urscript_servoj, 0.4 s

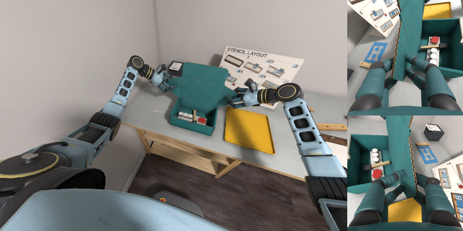R joints 49 28 -32 76 80 -69 30, 634 -103 160, 34 72 -61, 94 -27 21, 0, tips 19 -7 131, 19 7 131, -19 7 130, -19 -8 130. L joints 45 24 -9 69 72 -86 16, 635 202 161, 33 -72 -61, -94 -25 -22, 0, tips 19 6 131, 19 -8 131, -19 -7 131, -19 7 131. Torso joints 674. Base. Camera 127 25 568, 59 20 -78, 32 -95 0
servoj([0.8565, 0.4879, -0.5643, 1.3291, 1.3986, -1.2057, 0.5305]) # right
rq_move(255) # right
set_thumb([0.019, -0.007, 0.131]) # right
set_index([0.019, 0.007, 0.131]) # right
set_middle([-0.019, 0.007, 0.130]) # right
set_ring([-0.019, -0.008, 0.130]) # right
servoj([0.7881, 0.4253, -0.1600, 1.2042, 1.2625, -1.4999, 0.2785]) # left
rq_move(255) # left
set_thumb([0.019, 0.006, 0.131]) # left
set_index([0.019, -0.008, 0.131]) # left
set_middle([-0.019, -0.007, 0.131]) # left
set_ring([-0.019, 0.007, 0.131]) # left
set_torso([0.674])
set_base([0.000, 0.000, 0.0000])

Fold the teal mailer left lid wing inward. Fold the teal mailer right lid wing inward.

servoj([0.7735, 0.5456, -0.5765, 1.5381, 1.2295, -1.1166, 0.8696]) # right
set_thumb([0.019, 0.005, 0.125]) # right
set_index([0.019, -0.011, 0.121]) # right
set_middle([-0.019, -0.010, 0.121]) # right
set_ring([-0.019, 0.007, 0.122]) # right
servoj([0.6229, 0.4488, -0.1266, 1.4848, 1.1487, -1.3937, 0.5752]) # left
set_thumb([0.019, -0.005, 0.125]) # left
set_index([0.019, 0.012, 0.120]) # left
set_middle([-0.019, 0.011, 0.120]) # left
set_ring([-0.019, -0.011, 0.121]) # left
set_base([0.000, 0.000, -0.0003])
